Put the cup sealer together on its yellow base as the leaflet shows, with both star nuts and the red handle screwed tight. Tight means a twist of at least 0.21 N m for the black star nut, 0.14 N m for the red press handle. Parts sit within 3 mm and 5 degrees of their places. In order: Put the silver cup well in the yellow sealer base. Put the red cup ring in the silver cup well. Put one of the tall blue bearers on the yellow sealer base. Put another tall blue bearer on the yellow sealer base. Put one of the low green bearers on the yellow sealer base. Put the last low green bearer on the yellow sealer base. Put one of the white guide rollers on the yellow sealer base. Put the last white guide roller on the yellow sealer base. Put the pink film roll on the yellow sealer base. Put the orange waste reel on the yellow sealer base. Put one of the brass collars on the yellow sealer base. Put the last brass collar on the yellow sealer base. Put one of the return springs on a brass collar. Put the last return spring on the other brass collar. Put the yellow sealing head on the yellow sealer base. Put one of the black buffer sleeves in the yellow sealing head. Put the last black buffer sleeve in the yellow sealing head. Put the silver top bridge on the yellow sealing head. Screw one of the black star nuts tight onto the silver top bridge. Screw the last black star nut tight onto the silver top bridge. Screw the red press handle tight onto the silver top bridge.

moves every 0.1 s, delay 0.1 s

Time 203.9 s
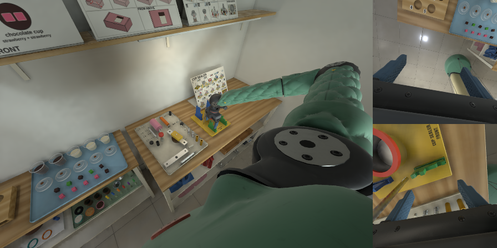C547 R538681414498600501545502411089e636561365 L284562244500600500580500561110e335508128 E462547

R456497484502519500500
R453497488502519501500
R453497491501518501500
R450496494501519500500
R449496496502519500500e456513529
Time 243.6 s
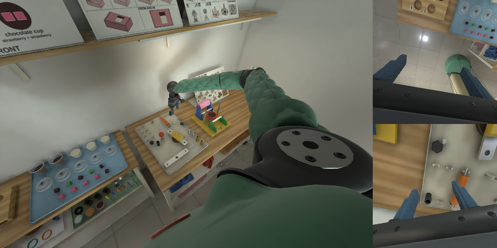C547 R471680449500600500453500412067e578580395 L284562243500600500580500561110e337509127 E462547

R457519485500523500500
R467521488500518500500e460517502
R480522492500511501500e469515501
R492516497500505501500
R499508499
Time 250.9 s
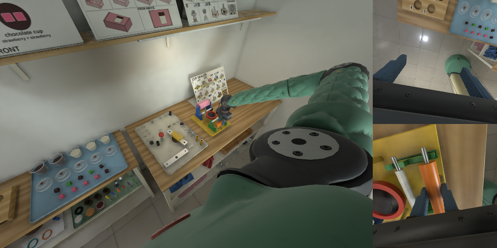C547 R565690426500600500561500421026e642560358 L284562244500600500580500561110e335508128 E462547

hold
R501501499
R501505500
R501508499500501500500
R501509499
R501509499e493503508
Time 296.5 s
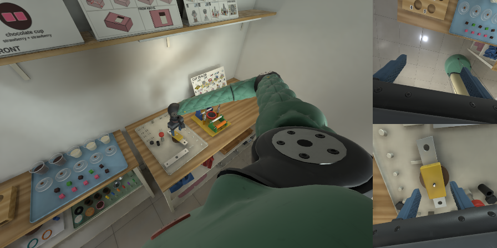C547 R479687400500600500434500425060e595582388 L284562244500600500580500561110e336509127 E462547

R502500501
R502500501
hold
hold
R501509500500501500500
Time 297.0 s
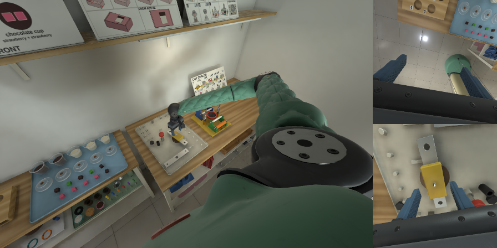C547 R479688400500600500434500425060e595582388 L284562244500600500580500561110e336509127 E462547

R501518501
R501523500
R501522499500500501500
R502518499
R502512500
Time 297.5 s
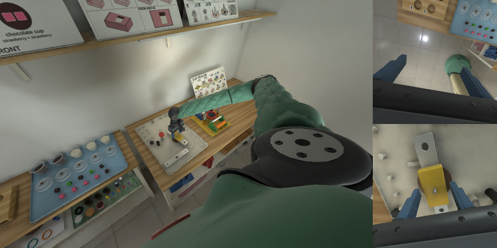C547 R479697400500600500433500425060e593586388 L284562244500600500580500561110e336509127 E462547

R501506500
hold
hold
R502499500
hold
hold
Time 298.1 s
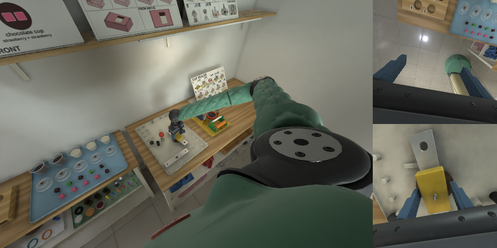C547 R479700400500600500433500425060e592588388 L284562244500600500580500561110e336509127 E462547

R501499499500500500460
R501499499500500500460
R501499500500500500460
R501499500500500500460
R501499500500500500490
R501499500500500500490
R501499500500500500490
hold
R501491500
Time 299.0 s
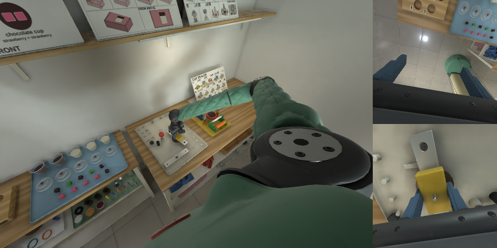C547 R479700400500600500433500425046e592588388 L284562244500600500580500561110e336509127 E462547

R502477500e500489503
R504461502500499501500
R507448504500496501500
R514445508500493500500
R520445513500489500500
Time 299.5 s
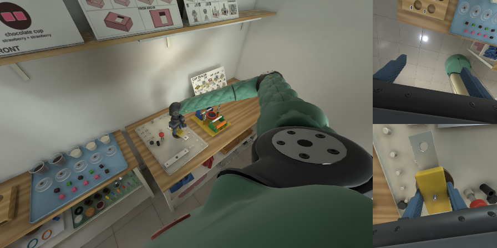C547 R481684401499600500436500423046e597581387 L284562243500600500580500561110e337509126 E462547

R528452518500485500500
R533457522500482500500
R539462527500479500500
R542468528500477500500e526480487
R544471529500476500500
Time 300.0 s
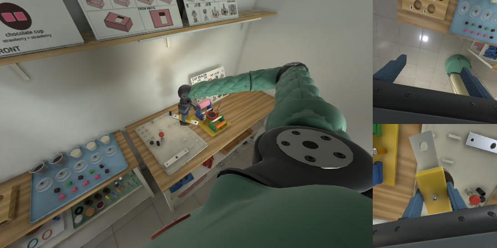C547 R499660414499600500468500405046e616566380 L284562244500600500580500561110e336509127 E462547

R544472528500476500500
R546473529500475500500
R545474529500476500500
R545474530500475500500
R543475528500475500500
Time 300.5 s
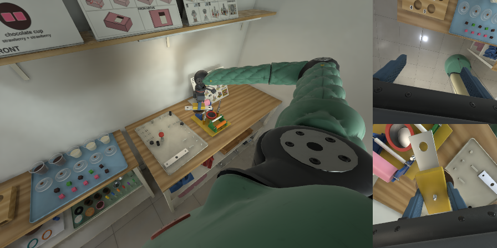C547 R520648428499600499508500400046e628561371 L284562244500600500580500561110e336509127 E462547

R544478529500475500500
R547482531501475500500
R545495528501476500500
R540512525500478500500
R528524518500484499500
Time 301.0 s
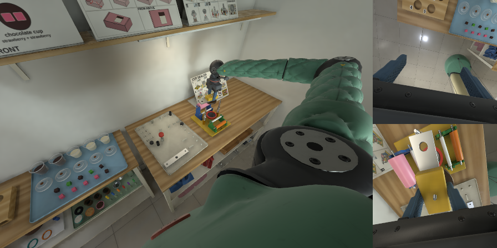C547 R543642444499600499550500414046e637557363 L284562244500600500580500561110e336509127 E462547

R515527510501491499500
R504520502501496500500
R500508498
hold
hold
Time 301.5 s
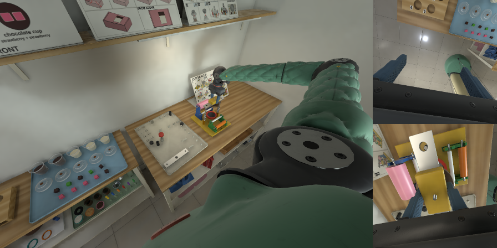C547 R549653447500600500561500420046e636559363 L284562244500600500580500561110e336508127 E462547

R500496498
hold
hold
R499497499
R499496498
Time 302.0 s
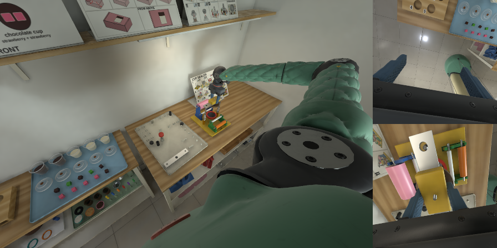C547 R549653448500600500561500420046e636559364 L284562244500600500580500561110e335508127 E462547

R499496498
hold
hold
R500500498
R500504499500500499500
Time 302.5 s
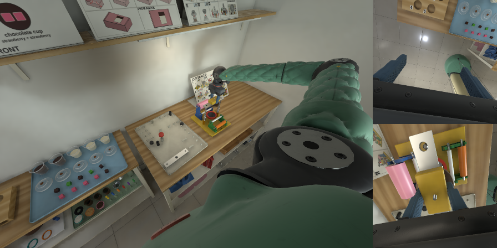C547 R549653447499600500561500420046e636559364 L284562244500600500580500561110e336509127 E462547

R501508499
R500511499e492502508
R500514498e491503508
R499512499501500500500e492504507
R501507498e493504506
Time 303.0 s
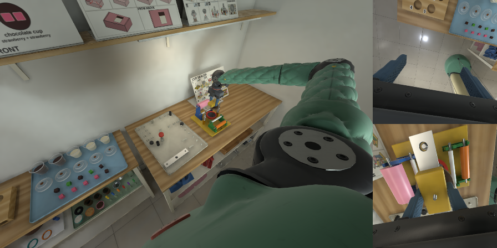C547 R549660447500600500561499420046e635559365 L284562244500600500580500561110e336509127 E462547

R501500499e495501505
hold
hold
hold
hold
hold
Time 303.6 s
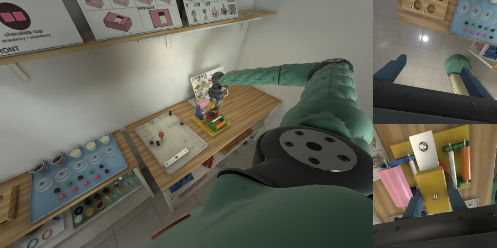C547 R549661447501600500560500420046e634559366 L284562244500600500580500561110e336508127 E462547

hold
R500496498
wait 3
R501510499
R501523498
R500526498
R500519498
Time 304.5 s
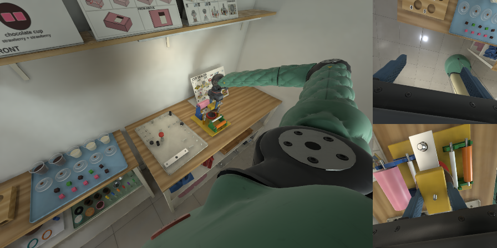C547 R549667448500600500560500420046e633561367 L284562244500600500580500561110e336509127 E462547

R500509498
hold
hold
hold
R501498498500500500510
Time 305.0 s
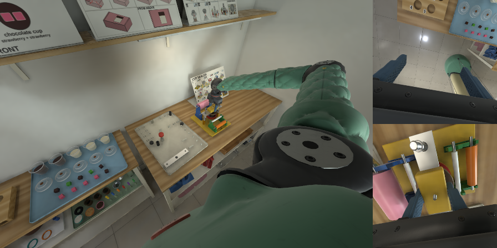C547 R549673447500600500560500420046e632562368 L284562244500600500580500561110e336509127 E462547

hold
hold
hold
R500496499
R500486499
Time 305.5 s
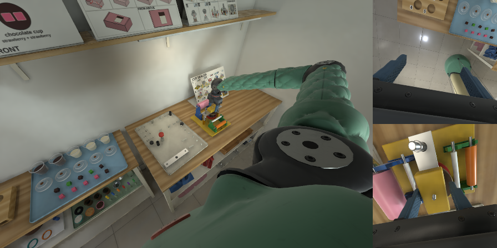C547 R549672447500600500560500420056e632562368 L284562244500600500580500561110e336509127 E462547

R500474499
R498464498
R492461494
R480465486
R466473479
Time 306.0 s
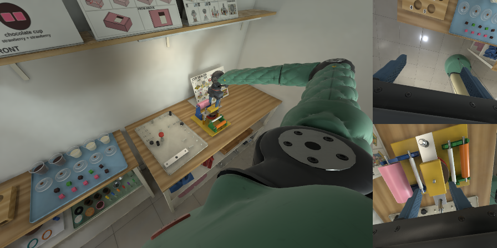C547 R545656445500600500560500420056e635559365 L284562244500600500580500561110e335508127 E462547

R456486474500499500500
R454498473
R453507471499499500500e476507520
R455511472e474506521
R456512472500499500500
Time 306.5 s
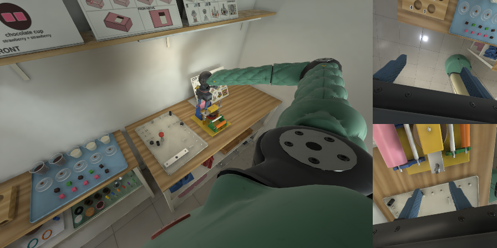C547 R524655432501600500561500421056e629561370 L284562244500600500580500561110e336508128 E462547

R456513472
R455513472500499501500
R455513472
R455513472
R455513472500499500500e462513521
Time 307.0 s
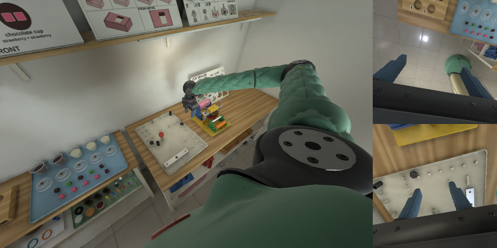C547 R500662418500600500562500422056e616566380 L284562244500600500580500561110e336509127 E462547

R455512473e458513521
R455513473e458516519
R455514472e458518517
R457513473500499501500e456516516
R456513472
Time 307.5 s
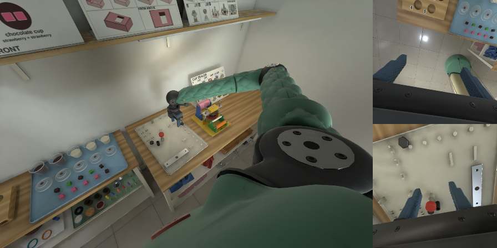C547 R473671402500600500563500423056e593575391 L284562244500600500580500561110e336509127 E462547

R457515473500499500500
R457518474500499500500
R459521475
R463526477e453521506
R469530480500499501500
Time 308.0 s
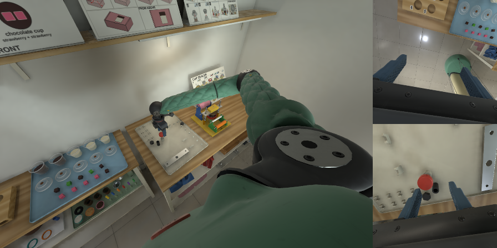C547 R453680390501600500564500423056e575583395 L284562244500600500580500561110e337509127 E462547

R480530486
R492523494
R498514497
hold
hold
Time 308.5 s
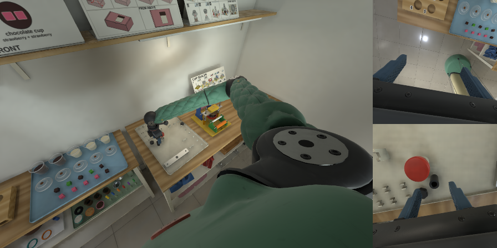C547 R445692385500600500565500424056e563591395 L285562244500600500580500561110e337509127 E462547

hold
hold
hold
R502499501
hold
R502499501
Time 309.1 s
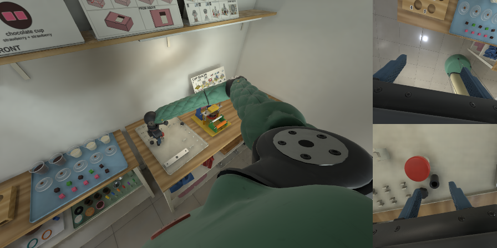C547 R445692386500600500565500424056e563591395 L285562244500600500580500561110e337509127 E462547

hold
hold
hold
R502512499500500500482
R502524499
R502526499
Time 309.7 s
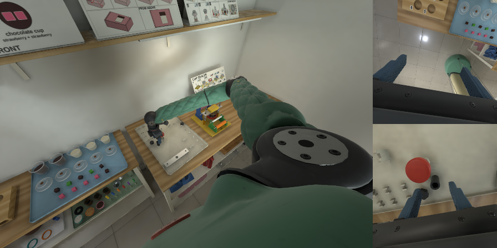C547 R445694386500600500565500424056e563591395 L285562244500600500580500561110e337509127 E462547

R502519500
R501509500
hold
R501499499
hold
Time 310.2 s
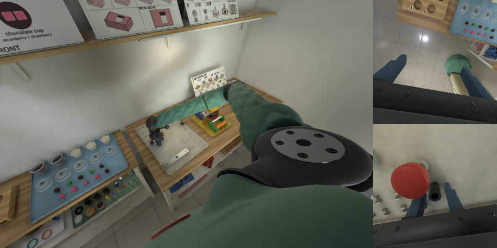C547 R445703386500600500565500424038e561596394 L285562244500600500580500561110e337509127 E462547

hold
hold
R502499500500500500462
hold
R501499500
hold
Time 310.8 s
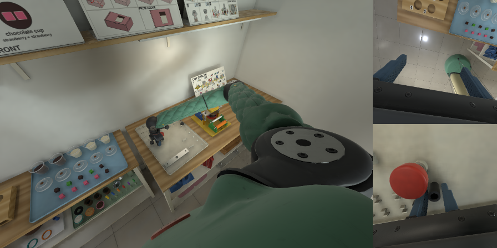C547 R446703386500600500565500424021e561596394 L285562244500600500580500561110e337509127 E462547

hold
hold
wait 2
R501491500
R501477500
R503462501e503482505
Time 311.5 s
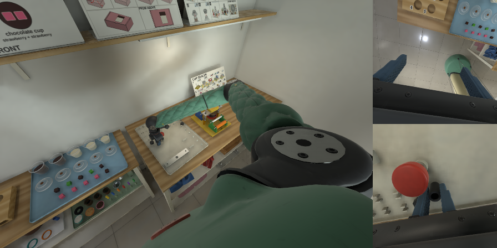C547 R446699386500600500565500424021e562594394 L285562244500600500580500561110e337509127 E462547

R505452502e506477506
R510446509e513474505
R516448515e518476503
R525457524e524479500
R533470530499501500500e528483497
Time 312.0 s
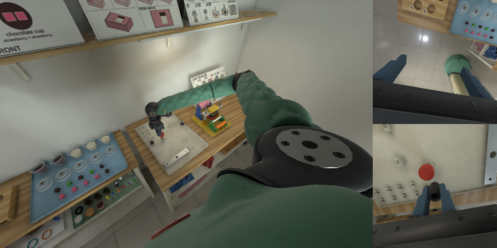C547 R450676390500600500565500424021e570583396 L285562244500600500580500561110e337509127 E462547

R539478537e532483495
R542486536500501500500
R545488535
R546488533
R547487532500501500500
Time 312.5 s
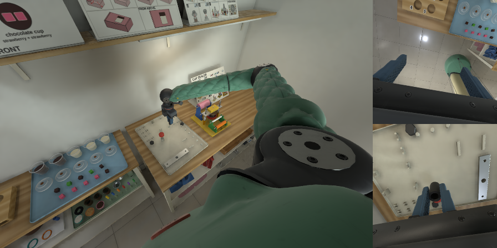C547 R473666410500600500564500423021e593573391 L284562244500600500580500561110e336509127 E462547

R548488531
R549488531e527487489
R550488531
R548488530500501500500
R549488530
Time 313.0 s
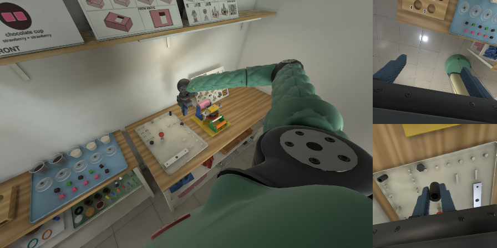C547 R498660427499600499563500422021e611566383 L284562244500600500580500561110e336509127 E462547

R549488530
R549488528501501500500
R549488527
R549488527
R551488527500501499500
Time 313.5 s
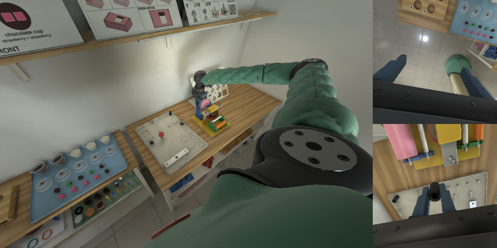C547 R521655441499600500562501421021e622563375 L284562244500600500580500561110e336509127 E462547

R551488525
R552487524
R553488522500501500500
R552490519
R552493517
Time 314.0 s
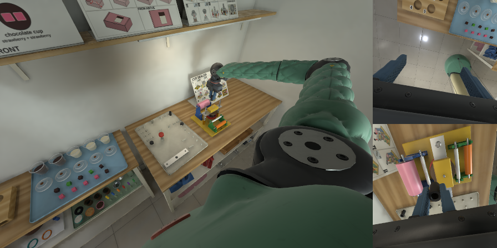C547 R548649454500600499561500420021e633559367 L284562244500600500580500561110e336509127 E462547

R545500514
R529509509
R517511505
R506506501
R501500499
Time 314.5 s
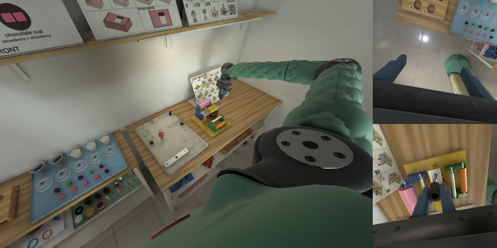C547 R565652460500600499561500420021e637558363 L284562244500600500580500561110e335508127 E462547

hold
hold
hold
hold
R499498498
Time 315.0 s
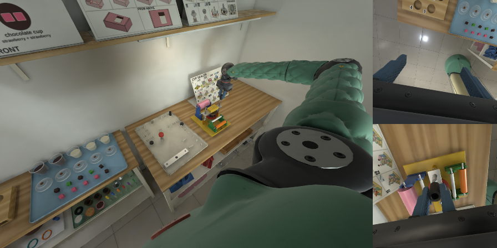C547 R565652459500600500561500420021e637558363 L284562244500600500580500561110e335508127 E462547

hold
R499497498
hold
hold
R501502499
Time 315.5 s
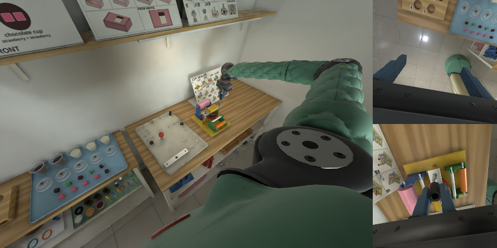C547 R564652459500600500561500420021e638558363 L284562244500600500580500561110e335508127 E462547

R501506500
R501511500
R500513499e492501509
R500515499
R500513499
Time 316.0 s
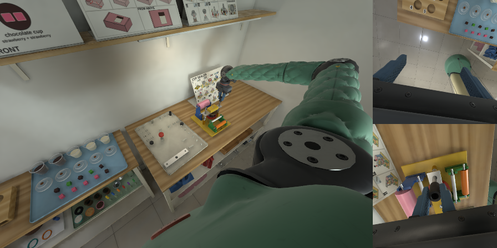C547 R564658460500600500561500420021e636558364 L284562244500600500580500561110e335508127 E462547

R501509497
hold
R500498499
hold
R500500499
R500509499
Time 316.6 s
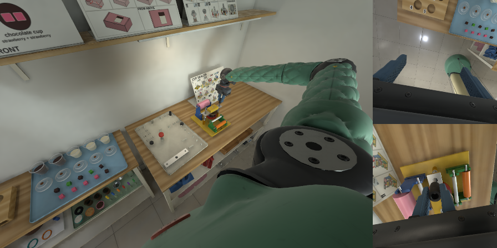C547 R565661459500600500561500420021e635559365 L284562244500600500580500561110e335508127 E462547

R500518498
R500519498
R501515499
R501507499
hold
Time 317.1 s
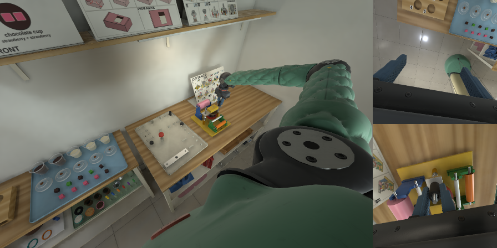C547 R565669459500600500561500420021e633561366 L284562244500600500580500561110e336508127 E462547

hold
R500499498500501500517
hold
R500499499500500500500
hold
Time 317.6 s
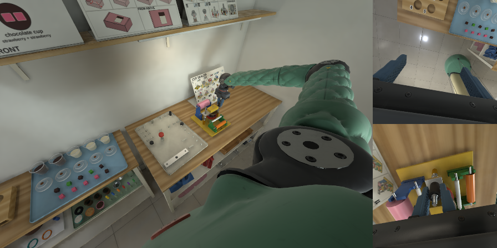C547 R565670459500600500560500420031e633561367 L284562244500600500580500561110e336508127 E462547

hold
hold
R500490498
R500478499
R496467499500501500500
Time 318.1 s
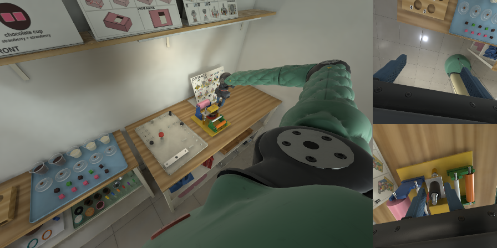C547 R565667459500600500560500420038e633561366 L284562244500600500580500561110e336508127 E462547

R488460500500504500500
R474465501500509500500
R458479502500514500500
R448495503500517500500
R446507504500518500500
